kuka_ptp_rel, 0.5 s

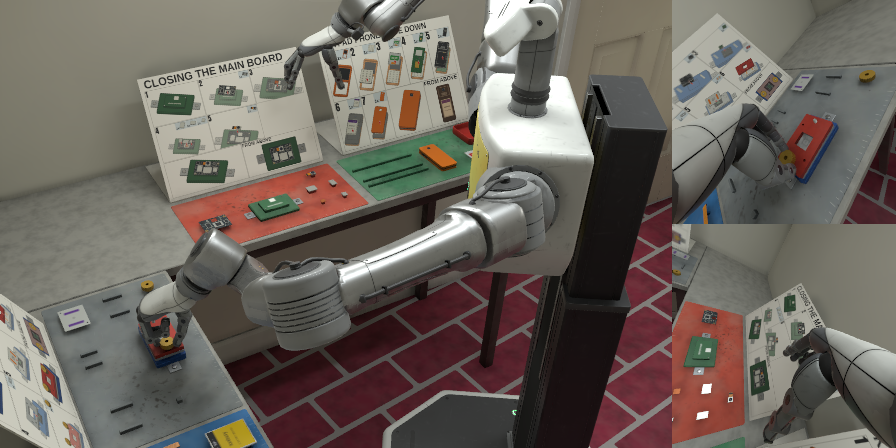R joints 9 135 -31 134 76 -19 56, 482 -474 241, 0 0 -100, 100 0 0, 104, tips 9 -10 133, 25 112 135, 7 113 135, -11 113 131. L joints 79 61 -101 112 39 -59 98, 680 233 48, -1 1 -100, -99 -13 0, 9, tips 16 -33 134, 17 -69 135, 7 -47 74, -11 -44 66. Torso joints 669. Base. Camera 277 1295 1096, 7 -81 -58, -100 -9 1

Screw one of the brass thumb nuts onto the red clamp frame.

R: PTP_REL {A1 0.06, A2 -0.28, A3 -0.12, A4 0.06, A5 -0.67, A6 -0.18, A7 0.44}
L: PTP_REL {A1 4.79, A2 2.93, A3 -7.49, A4 -4.15, A5 9.71, A6 26.74, A7 -32.66}
L: GRIP(0.0)
L: SET_thumb({thumb_x -0.4, thumb_y 4.0, thumb_z 1.3})
L: SET_index({index_x -0.3, index_y -2.5, index_z 1.7})
L: SET_middle({middle_x 0.1, middle_y -0.6, middle_z -4.8})
L: SET_ring({ring_x 0.0, ring_y -1.8, ring_z -4.7})
SET_torso({t1 1.4})
